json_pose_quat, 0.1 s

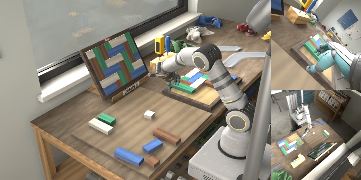R 503 -201 81, 2 -18 -98, 7 -98 18, 52, tips 13 7 104, 17 72 106, 3 71 105. Base. Camera -294 1040 959, 55 -65 -52, -78 -63 -3
{"arm": {"position": [0.503, -0.201, 0.081], "rotation": [0.089, 0.995, 0.036, 0.009], "gripper": 0.052, "thumb": [0.013, 0.007, 0.104], "index": [0.017, 0.072, 0.106], "middle": [0.003, 0.071, 0.105]}, "base": [0.000, 0.000, 0.000]}

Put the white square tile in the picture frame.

{"arm": {"position": [0.504, -0.129, 0.081], "rotation": [0.056, 0.997, 0.053, 0.007], "thumb": [0.013, 0.008, 0.104]}}
